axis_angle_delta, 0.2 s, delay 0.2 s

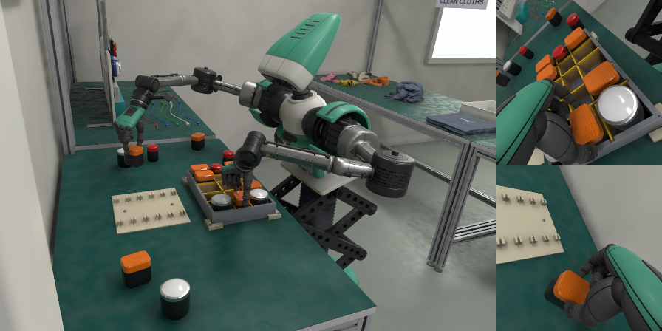R 653 -160 120, 0 -1 -100, 80 60 0, 23, tips 15 20 124, 15 73 125, 7 43 67, -10 40 60, -21 40 54. L 417 181 66, -1 -1 -100, 8 100 -1, 42, tips 15 -7 124, 15 -83 126, 6 -45 62, -10 -43 56, -22 -42 51. Camera 864 1050 590, -43 -81 -40, -89 45 5

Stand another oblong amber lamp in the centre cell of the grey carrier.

right position: -6.6 6.1 3.1; rotation: -0.02 0.00 -1.00 11.0; gripper: 0.9; thumb: 0.1 1.1 -0.2; index: 0.1 -1.1 -0.2; middle: 0.0 0.1 -0.3; ring: 0.0 0.1 -0.3; little: 0.0 0.1 -0.2
left position: 1.5 0.8 3.6; rotation: 0.00 0.00 1.00 4.4; gripper: 4.8; thumb: 0.0 0.4 0.0; index: 0.0 -0.7 0.0; middle: 0.0 0.1 0.9; ring: 0.0 0.3 0.6; little: 0.1 0.3 0.7
